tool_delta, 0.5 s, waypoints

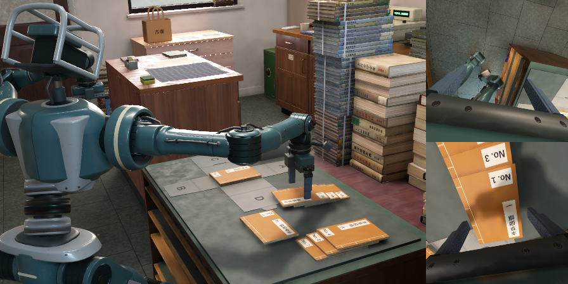R 235 669 1397, -1 100 0, 24 0 -97, 110. L -470 501 1716, 0 100 0, 94 0 35, 110. Base. Camera 726, -2 34 94, 100 5 0

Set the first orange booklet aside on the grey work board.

R502500504500500503500 L500500500 B500500500
